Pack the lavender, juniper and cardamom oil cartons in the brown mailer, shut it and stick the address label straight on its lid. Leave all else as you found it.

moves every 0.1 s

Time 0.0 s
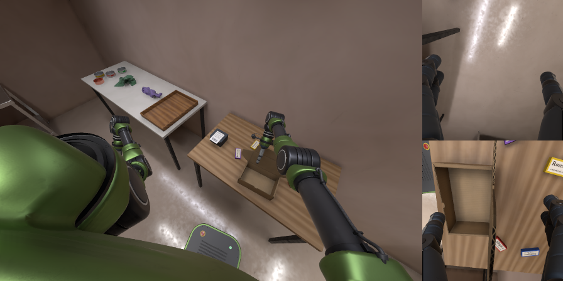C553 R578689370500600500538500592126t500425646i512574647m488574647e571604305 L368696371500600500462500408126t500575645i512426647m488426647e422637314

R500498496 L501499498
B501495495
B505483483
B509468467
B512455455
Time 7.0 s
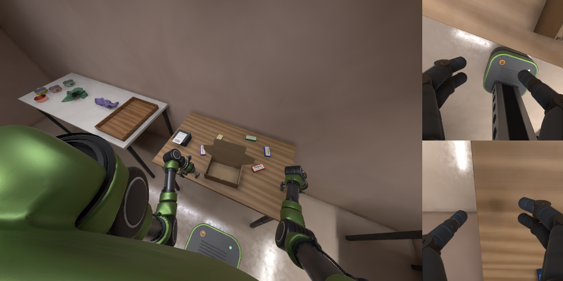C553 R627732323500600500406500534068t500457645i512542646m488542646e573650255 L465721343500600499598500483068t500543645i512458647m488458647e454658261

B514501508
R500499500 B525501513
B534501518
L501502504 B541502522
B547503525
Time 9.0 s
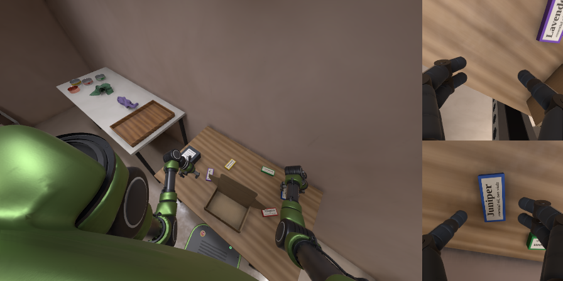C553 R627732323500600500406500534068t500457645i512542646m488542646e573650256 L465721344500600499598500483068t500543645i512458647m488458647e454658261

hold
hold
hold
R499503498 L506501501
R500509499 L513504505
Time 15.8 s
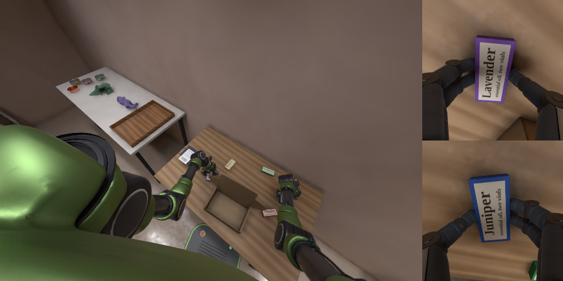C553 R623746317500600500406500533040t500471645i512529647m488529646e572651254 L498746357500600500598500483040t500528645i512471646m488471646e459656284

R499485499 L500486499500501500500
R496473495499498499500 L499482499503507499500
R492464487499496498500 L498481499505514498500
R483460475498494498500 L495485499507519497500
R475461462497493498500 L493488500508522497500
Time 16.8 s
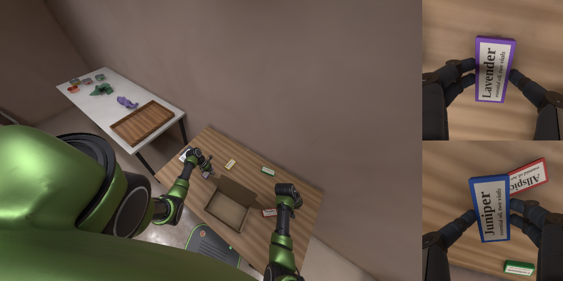C553 R606724294504600494402505521040t500471645i512529647m488529646e556658221 L493737359509598515581501442040t500528645i512471646m488471646e457657280

R456479449494495501500 L484493498509523498500
R453481452493495501500 L484494496509523498500
R449482457492495502500 L484494495509522498500
R444485467492495503500 L485494492509522498500
R438489478493494503500 L485494490508523498500
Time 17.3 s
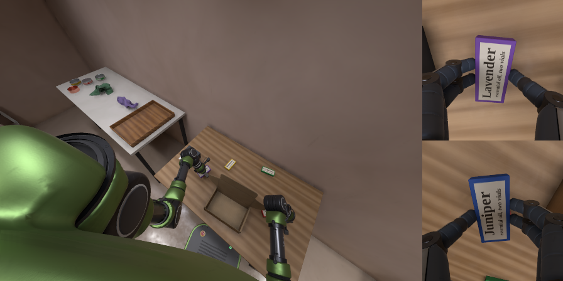C553 R587716276504599485401506513040t500472645i512529647m488529646e553655202 L487735358519596523559508419040t500528645i512471646m488471646e456657277

R435494492495492503500 L486494488508523499500
R433499503499490503500 L487494488509523499500
R433504513502489503500 L488494486509523499500
R434508520505489504500 L489494484509523499500
R436510527506489504500 L489494484508523499500
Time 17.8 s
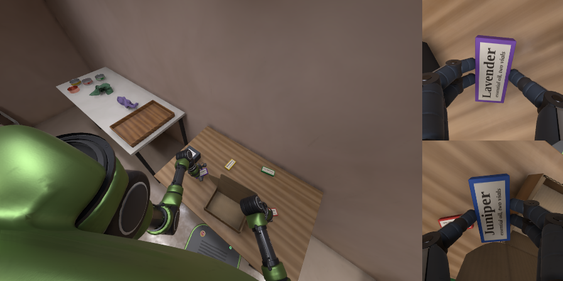C553 R560716277503599485400503500040t500472645i512529647m488529646e561655202 L482732353529592527530518406040t500528645i512471646m488471646e455658271

R438512532506490503500 L490495482508523500500
R441516535506490503500 L492494482508523500500
R443521536506491502500 L493494481508523500500
R448528535506491502500 L494493481508523500500
R453535532506492502500 L495493481508523501500
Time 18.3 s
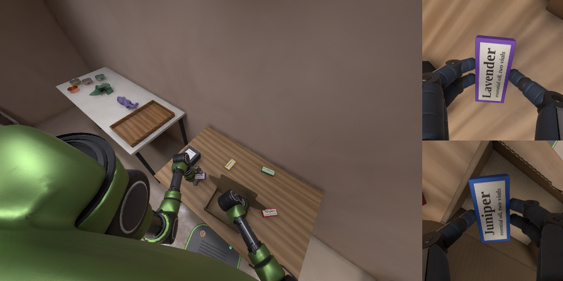C553 R536723291502600493401501486040t500472645i512529647m488529646e559658217 L479730346538589526498529404040t500528645i512471646m488471646e454658263

R463540526506492503500 L497493481508523501500
R474542519506493502500 L499493480508523502500
R485538510504495502500 L501492479508523502500
R493533504503497501500 L503491479507523502500
R498528500 L505490479506524503500
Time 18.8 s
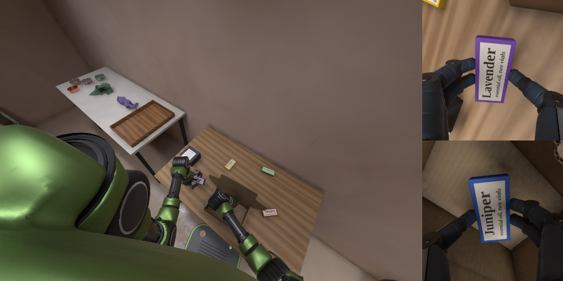C553 R526739299501600499403500477040t500472645i512529647m488529646e554658226 L479727338544587522467539414040t500528645i512471646m488472646e454657255

R500523500t500506499i500494499m500494499 L507490480506524503500
R500514499t500502500i500498500m500498500 L509490480506524504500
R500507499t500499500i500501500m500501500 L510491480505523503500
Rt500498500i500502500m500502500 L510491483504520503500
Rt500497500i500504500m500503500 L509493486503517503500
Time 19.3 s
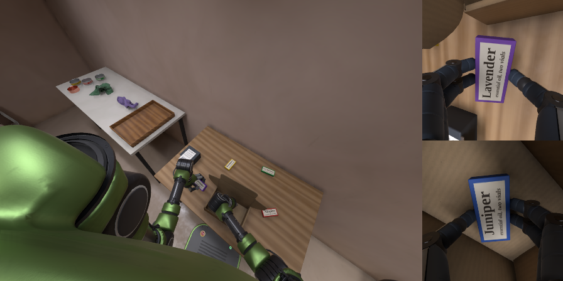C553 R526746299500600500403500477043t500470645i512530647m488530647e552658228 L482724330546588514439543433040t500528645i512471646m488472646e452657250

Rt500496500i500504500m500504500 L506495491502511502500
Rt500496500i500504500m500504500 L504497495
hold
Rt500498500
hold
Rt500499500
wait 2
R501500499
L501499498
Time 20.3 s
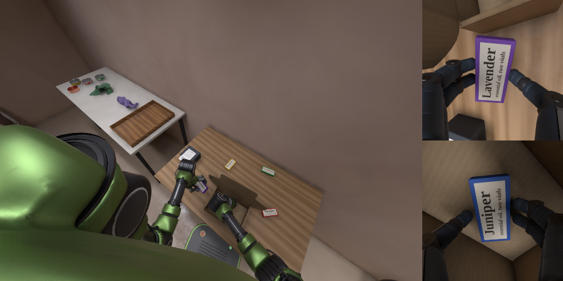C553 R526746299500600500403500477053t500465645i512534647m488534647e552658228 L484722328546588511432543440040t500528645i512471646m488472646e451656249

hold
hold
hold
hold
R500492499 L502498496501504501500
R501484498t500496500i500504500m500504500 L506497492502509501500
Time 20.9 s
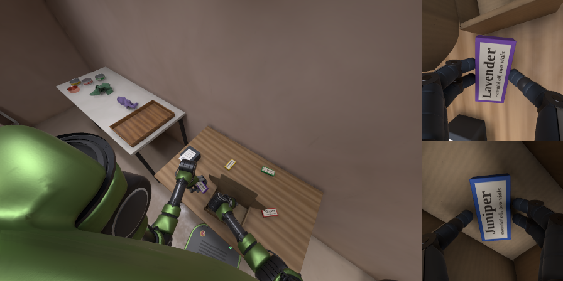C553 R526745299500600500403500477053t500464645i512534647m488534647e553658228 L484722327546588510431542441040t500528645i512471646m488472646e450656249

R502472497499500500500t500492500i500508500m500508500 L510496487503516503500
R505462495497501500500 L514494484504520503500
R513455487495502500500 L516493482504523504500
R524453477493503500500 L518493482504524504500
R535457468492503500500 L519493483504524504500
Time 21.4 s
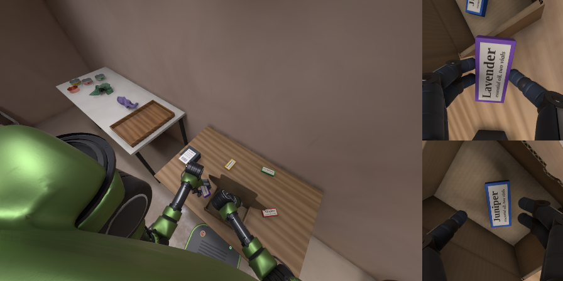C553 R531729295500600494402499479068t500457645i512542647m488542647e557658222 L490720321543590502415541466040t500528645i512471646m488472646e447656247

R543462463492503500500 L520494483504524504500
R549468461492502500500 L520494483504524504500
R553473460492502500500 L521494483504524505500
R556477463491501500500 L522495483504524505500
R558480467490500499500 L523496483504524505500
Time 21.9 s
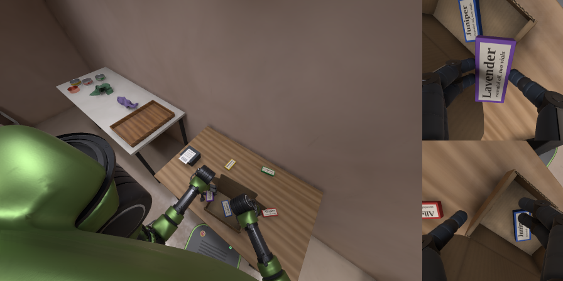C553 R551716280499599483402495482068t500457645i512542647m488542647e562656206 L499718314536593493407536500040t500528645i512471646m488472646e443656250

R562484475490498499500 L523498484504524505500
R565488484490495500500 L524499484504524505500
R567494494493491500500 L524502485504523505500
R568500502496487501500 L525504485504523506500
R566507514501483501500 L525508485505523506500
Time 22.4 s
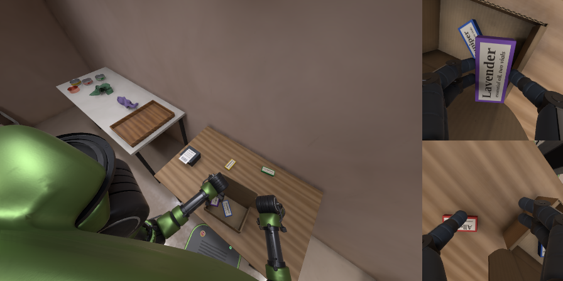C553 R578713275499596472404491472068t500457645i512542647m488542647e555655199 L509719308525596489409527533040t500528645i512471646m488472646e442657255

R562512525504480501500 L525510484505524506500
R554515537506479500500 L525513484505524505500
R546516548507480500500 L524515484505523505500
R538517556507481500500 L523516485506523505500
R532517561507482500500 L522517486506523505500
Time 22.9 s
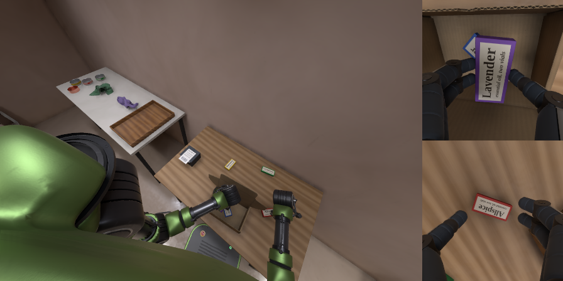C553 R598719292504598480416492447068t500457645i512542647m488542647e552657211 L518725302513599490424516563040t500528645i512471646m488472646e446657261

R526516563507483501500 L520518488507523505500
R522516564506484501500 L518518490507523506500
R519515565506485501500 L515518492507523506500
R517514566506485501500 L512519495507522505500
R515514567506485502500 L507521497505517504500
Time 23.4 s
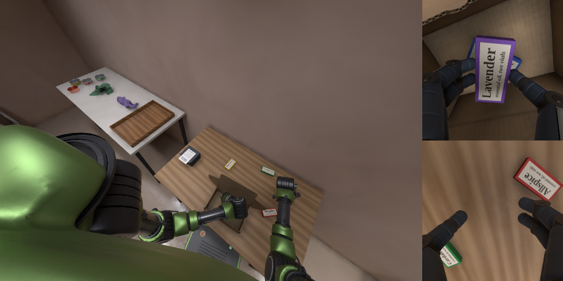C553 R607726319506599488430495429068t500457645i512542647m488542647e559657231 L525733299502600497447503585040t500528645i512471646m488472646e451658264

R514513566506486502500 L504523499504510502500
R512512561506487502500 L501523499502505501500
R510510554505488501500 L500521499t500493499i500506499m500506499
R508507542504491501500 L499514499t500498500i500502500m500502500
R505504530503494501500 Lt500501500i500499500m500499500
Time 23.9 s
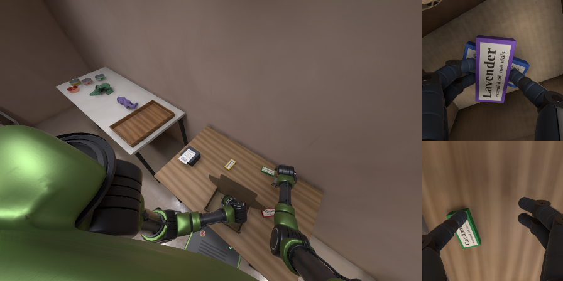C553 R612731342504600495443498418068t500457645i512542647m488542647e567653251 L525741298500600500453500588041t500529645i512471647m488471647e453658264

R503502517 Lt500502500i500498500m500498500
R501501508502498500500 Lt500503500i500497500m500497500
R500500502 Lt500504500i500496500m500496500
R499499500 Lt500505500i500496500m500496500
hold
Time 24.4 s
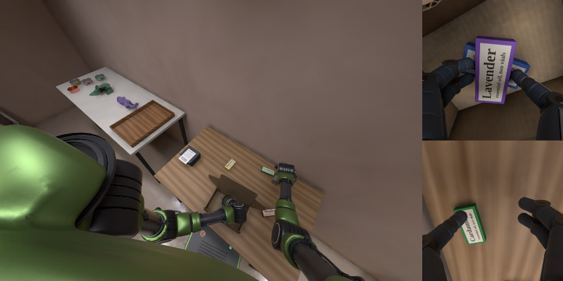C553 R612732345504600497445500417068t500457645i512542647m488542647e569651255 L525741298501600500453501588051t500534645i512467647m488467647e453658265

hold
hold
Li500499500m500499500
hold
hold
R499499499
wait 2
L499494500
L499486500t500504500i500496500m500496500
L497474500499500500500t500508500i500492500m500492500
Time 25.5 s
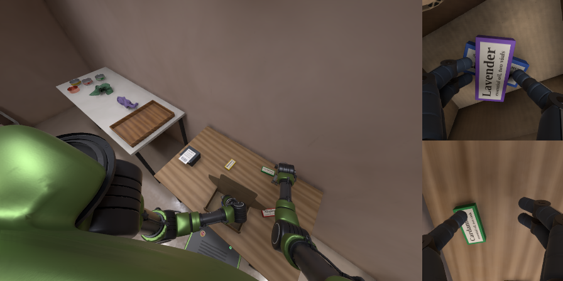C553 R612732345504600497445500417068t500457645i512542647m488542647e569651255 L525740299501600500453501588054t500536645i512465646m488465646e453658264

L494464502498501499500m500492500
L482459507495503498500
L468458514493504496500
L457463520493504496500t500501500
L450468525494503496500i500499500
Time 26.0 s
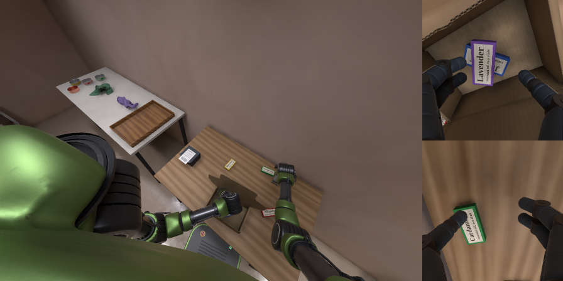C553 R612732345504600497445500417068t500457645i512542647m488542647e569651255 L517724303504600493456508590069t500543645i512458646m488457646e442657260

L447475529495501497500
L448481532495500498500
L454486533496499499500
L462490532497498500500
L472494527
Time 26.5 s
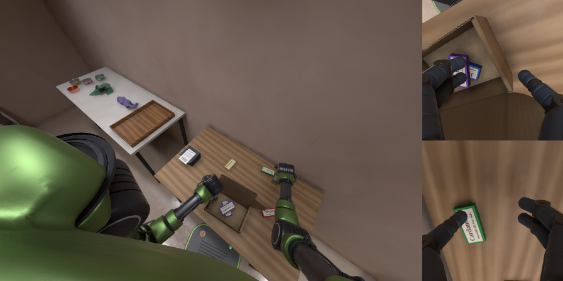C553 R612732345504600497445500417068t500457645i512542647m488542647e569651255 L498717315508599485457517589069t500544645i512457646m488457646e438655250

L480496520
L488498512500499501500
R499499499
hold
hold
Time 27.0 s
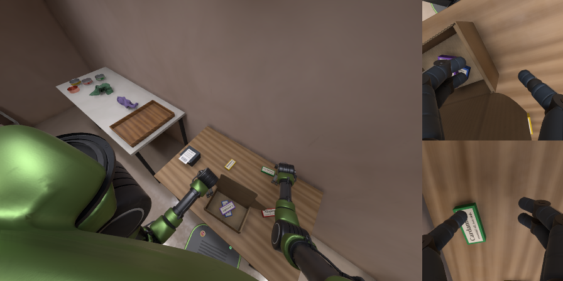C553 R612732345504600497445500417068t500457645i512542647m488542647e569651255 L492716321507599484455517588069t500544645i512457646m488457646e440655248

hold
L500499499 B501499501
B507495511
B516489528
B523483540
B523483539
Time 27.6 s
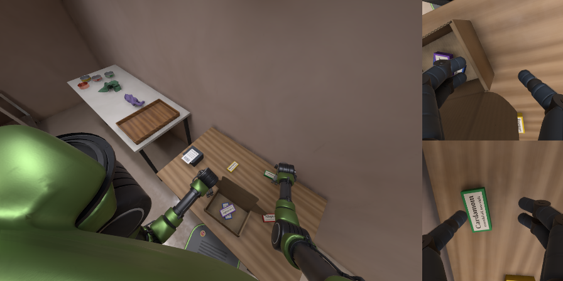C553 R613731346505600497445500417068t500457645i512542647m488542647e571651257 L494715322507599485456517588069t500544645i512457646m488457646e442656250

B516488526
hold
hold
hold
hold
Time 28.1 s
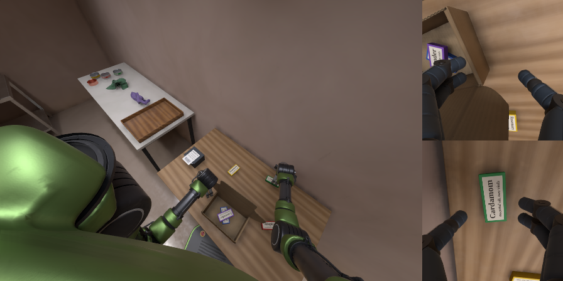C553 R612731344504600497445500417068t500457645i512542647m488542647e568651254 L492715320507599485455517588069t500544645i512457646m488457646e439655248

hold
hold
hold
hold
hold
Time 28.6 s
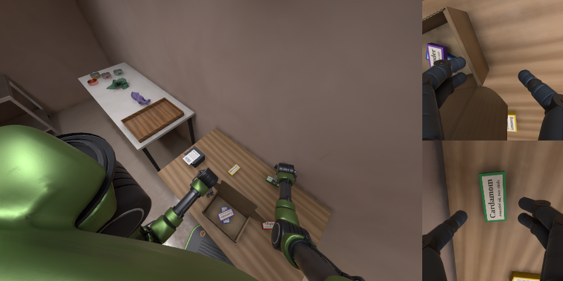C553 R612732345504600497445500417068t500457645i512542647m488542647e568651255 L492716321507599484455517588069t500544645i512457646m488457646e439655248

hold
hold
hold
hold
R501505500 L497499505500500499500
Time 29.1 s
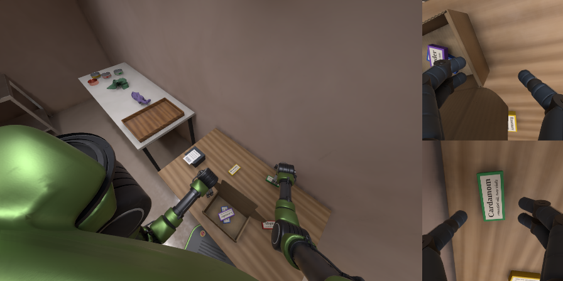C553 R612732345504600497445500417068t500457645i512542647m488542647e569651255 L493716321507599484455517588069t500544645i512457646m488457646e440655249

R500510499 L493498510501499498500
R499518499 L486496518501498496500
R499525499 L481494527502497494500
R500528500 L477493538502496491500
R500528500t500504500i500496500m500496500 L477492548503495489500
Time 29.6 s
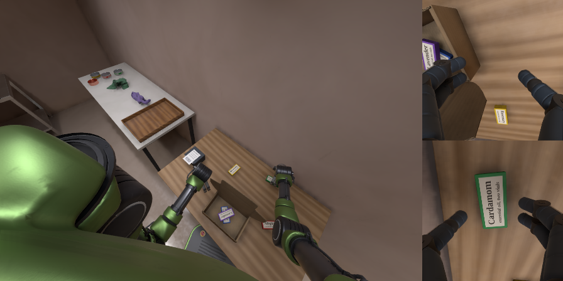C553 R612739345504600497445500417068t500457645i512542647m488542647e571649259 L487714329514598486454519587069t500544645i512457646m488457646e444656248

R501524499t500512500i500488500m500488500 L485491554503494488500
R501519499t500512500 L497490557503493487500
R500511499t500512500i500488500m500488500 L510490557503493487500
Rt500505500i500496500m500496500 L519491554503493487500
Rt500504499i500496499m500497499 L523491548503494488500
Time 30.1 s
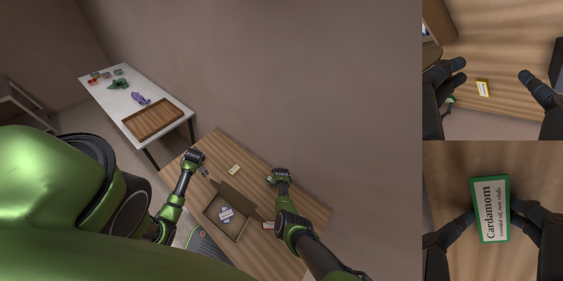C553 R613747345504600497445500417043t500470645i512530647m488530647e572647263 L487711352532594491450525583069t500544645i512457646m488457646e452658260

Rt500506499i500495499m500495499 L522492540502495489500
R500500498t500509498i500492498m500492498 L518493530502496492500
L513495521501497494500
Rt500509498i500492498m500492498 L508497512
R500498498m500492499
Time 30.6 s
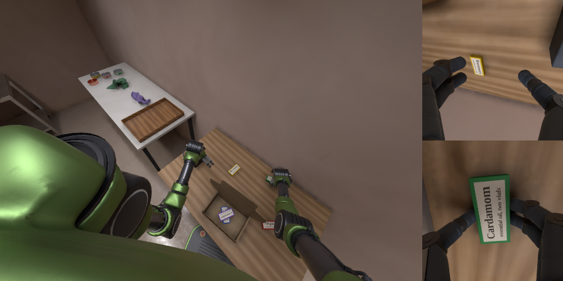C553 R613747345504600497445500417040t500471645i512528646m488528646e572647262 L495708365543590495449529581069t500544645i512457646m488457646e456658270

R500492498
R500485497500501500500t500509498m500493499
R504475490502504499500
R509468481504507499500
R514464469506510498500
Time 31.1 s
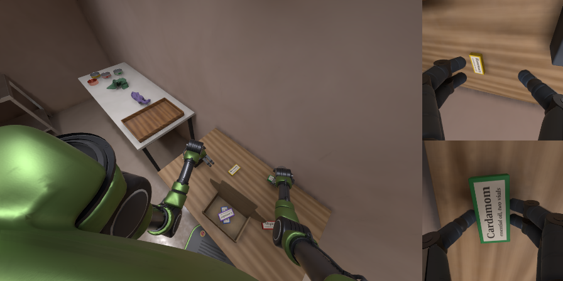C553 R614740342505600499442502419040t500471645i512528646m488528646e570651255 L495708365544590495449529581069t500544645i512457646m488457646e456658270

R517463462508512498500
R518465458508513498500
R518468460508513498500
R515475467506511498500
R512481476505508498500
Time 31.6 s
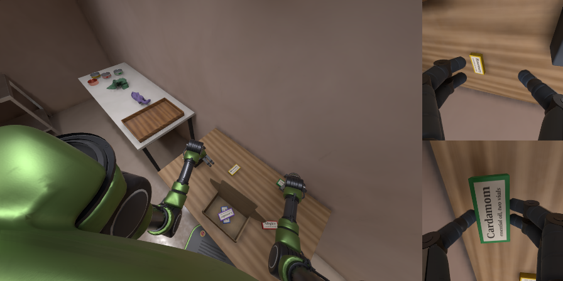C553 R621727328508599509429512430040t500471645i512528646m488528646e564657236 L495708366544590495449529581069t500544645i512457646m488457646e456658271

R507489485
hold
hold
hold
hold
hold
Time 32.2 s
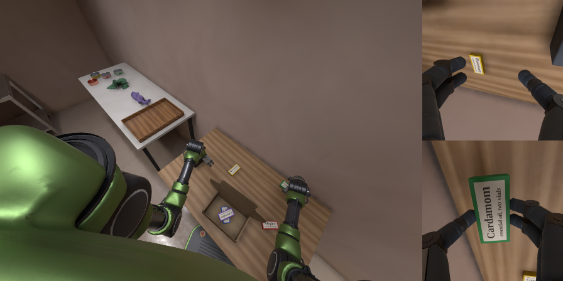C553 R623724324509599511427514433040t500471645i512528646m488528646e562657233 L495708366544590495449529581069t500544645i512457646m488457646e456658271

B495503496
B485509490
B474515483
B465521478
B457526473
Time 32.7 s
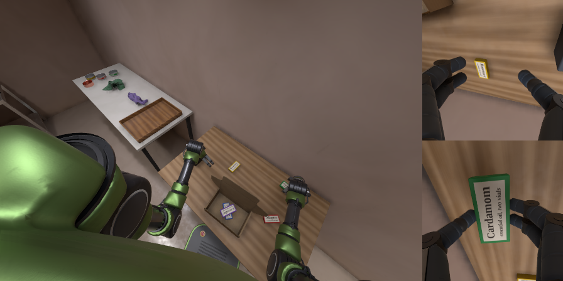C553 R622725323509599510427514433040t500471645i512528646m488528646e559657230 L494708364543590495449529581069t500544645i512457646m488457646e453658268

B450530468
B447533465
B445534464
B446534464
B448532465
